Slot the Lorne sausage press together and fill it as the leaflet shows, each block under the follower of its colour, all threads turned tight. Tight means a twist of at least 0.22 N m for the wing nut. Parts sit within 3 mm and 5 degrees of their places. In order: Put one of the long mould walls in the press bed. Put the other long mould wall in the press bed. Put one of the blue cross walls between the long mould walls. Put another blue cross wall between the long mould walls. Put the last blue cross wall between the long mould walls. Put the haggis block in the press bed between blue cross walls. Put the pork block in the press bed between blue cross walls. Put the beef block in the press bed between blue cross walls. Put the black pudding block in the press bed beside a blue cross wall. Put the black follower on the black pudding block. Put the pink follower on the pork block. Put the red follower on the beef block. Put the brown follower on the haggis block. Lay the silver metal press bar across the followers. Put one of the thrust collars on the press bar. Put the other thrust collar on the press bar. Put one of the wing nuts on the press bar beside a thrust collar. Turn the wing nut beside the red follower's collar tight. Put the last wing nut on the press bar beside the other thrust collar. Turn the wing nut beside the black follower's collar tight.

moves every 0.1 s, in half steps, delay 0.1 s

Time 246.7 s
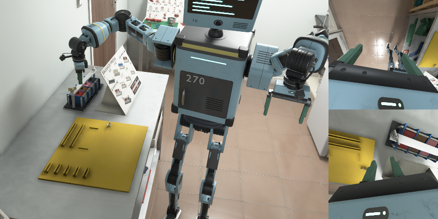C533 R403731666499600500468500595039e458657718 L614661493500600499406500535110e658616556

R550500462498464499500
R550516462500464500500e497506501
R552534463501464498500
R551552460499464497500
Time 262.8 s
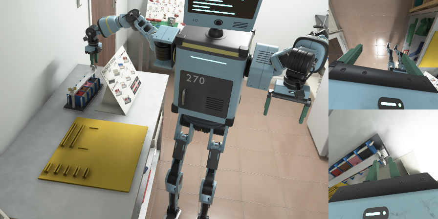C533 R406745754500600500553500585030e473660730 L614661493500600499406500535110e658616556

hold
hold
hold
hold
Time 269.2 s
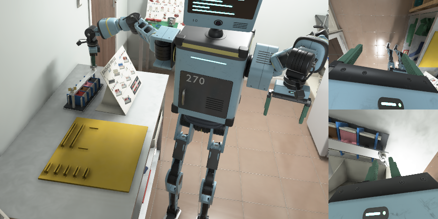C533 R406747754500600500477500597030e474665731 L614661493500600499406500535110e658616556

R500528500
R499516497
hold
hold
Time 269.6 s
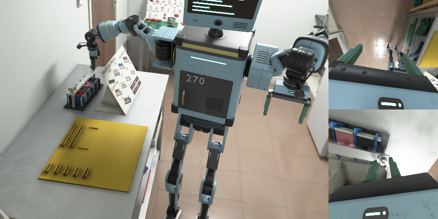C533 R405752754500600500478500598030e473668731 L614661493500600499406500535110e658616556

R502500501500500500470
hold
hold
hold
hold
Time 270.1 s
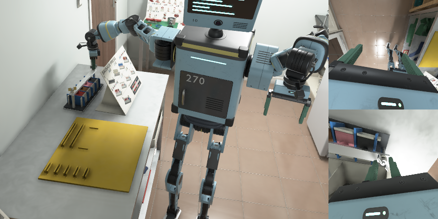C533 R406752754500600500478500598030e473668731 L614661493500600499406500535110e658616556

hold
hold
hold
R500500500500506500500
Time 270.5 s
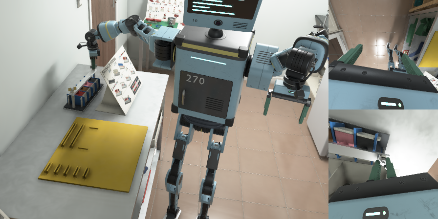C533 R406752754500600500478500598016e473668731 L614661493500600499406500535110e658616556

R500500500500534500500
R500500500502562501500
R500500500502558501500
R500500500500540500500
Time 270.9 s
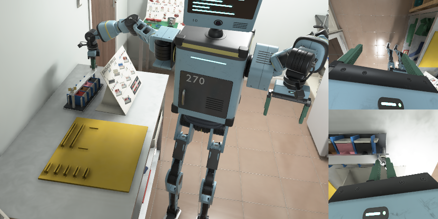C533 R406752754500600500508500600016e473667730 L614661493500600499406500535110e658616556

R500500500500520500500
hold
hold
R500500500502530501500
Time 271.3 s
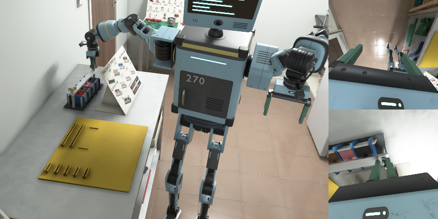C533 R406752754500600500521500598016e472666730 L614661493500600499406500535110e658616556

R500500500502558501500
R500500500502566501500e498496499
R500498500502562501500
R500498500500540500500
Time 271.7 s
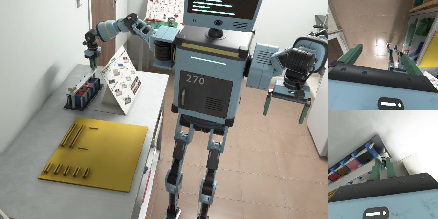C533 R406752754500600500558500581016e472665730 L614661493500600499406500535110e658616556

R500498500500514500500
hold
hold
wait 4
R500496500502530501500
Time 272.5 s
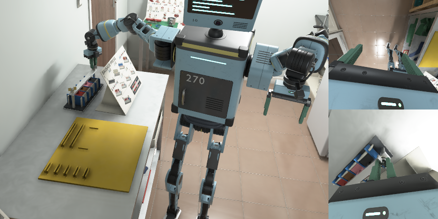C533 R406752754500600500567500574016e471665729 L614661493500600499406500535110e658616556

R500496500502558501500
R500496500502568501500
R500496500502564501500
R500496500500542500500
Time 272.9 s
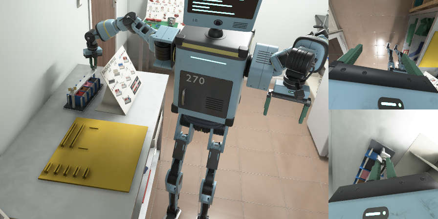C533 R406752754500600500591500542016e470663729 L614661493500600499406500535110e658616556

R500498500500516500500
hold
hold
R500498500500524500500
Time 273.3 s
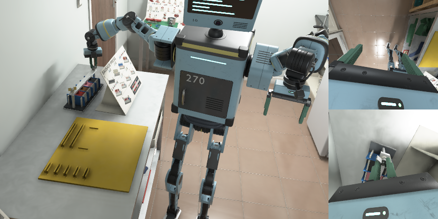C533 R406752754500600500595500532016e470663728 L614661493500600499406500535110e658616556

R500498500500542500500
R500498500500532500500
hold
hold
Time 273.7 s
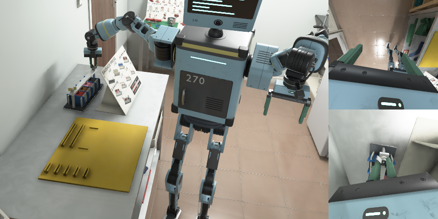C533 R406752754500600499599500514017e469662728 L614661493500600499406500535110e658616556

R500498500503504499513
hold
R500498500500504500500
hold
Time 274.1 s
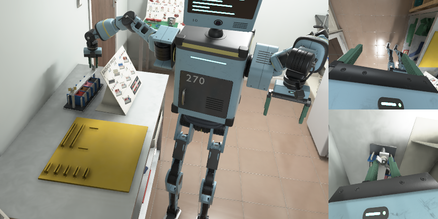C533 R406751754500600500599500513030e469662728 L614661493500600499406500535110e658616556

R500496500
R500478500
R501458498
R507444495e518462504
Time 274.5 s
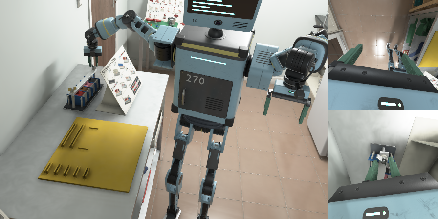C533 R405748754500600500599500512030e469660728 L614661493500600499406500535110e658616556

R514438489500500500530e526454506
R524432478e536438504
R534426468e545426500
R540422464e550424498
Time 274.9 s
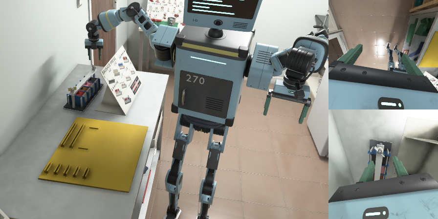C533 R410734751500600500599500512058e475649728 L614661493500600499406501535110e658616556

R540424464e547426490
R534434468e523418467
R527446473e489404432
R525452477e468404411
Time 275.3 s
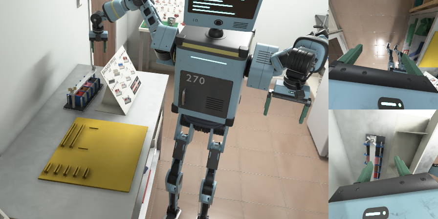C533 R418718744500600500599500512060e484631725 L614662493500600499406500535110e658616556

R521458479e465420409
R520462483e469442418
R512476490e479470447
Re492492480
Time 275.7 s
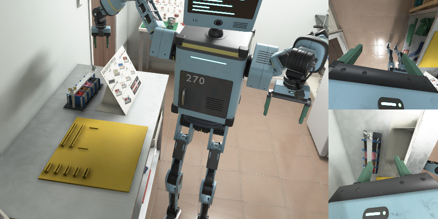C533 R422709740500600501599500511060e477613705 L614661493500600499406500535110e658616556

hold
hold
hold
hold
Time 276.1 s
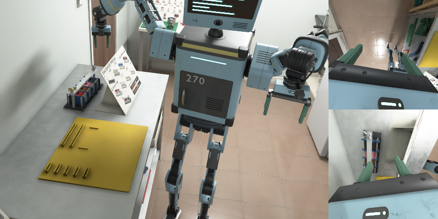C533 R422709740500600500599500511060e476612703 L614661493500600499406500535110e658616556

hold
hold
R500502500
hold
hold
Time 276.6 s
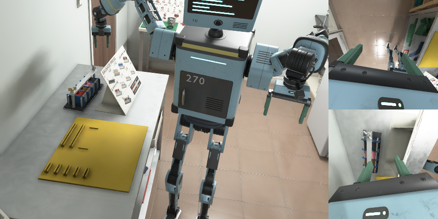C533 R422709739500600500599500511060e476612703 L614661493500600499406500535110e658616556

hold
hold
hold
hold
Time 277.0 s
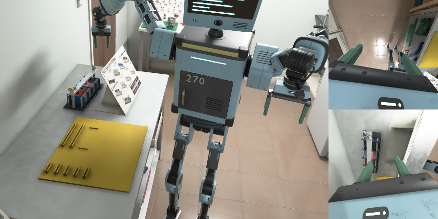C533 R422709739500600500599500511060e476612703 L614661493500600499406500535110e658616556

hold
hold
hold
hold
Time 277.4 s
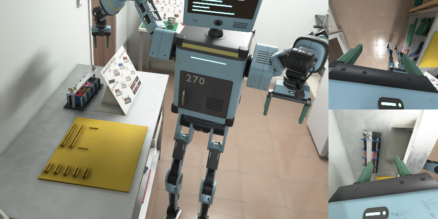C533 R422709739500600500599500511060e476612703 L614661493500600499406500535110e658616556

done
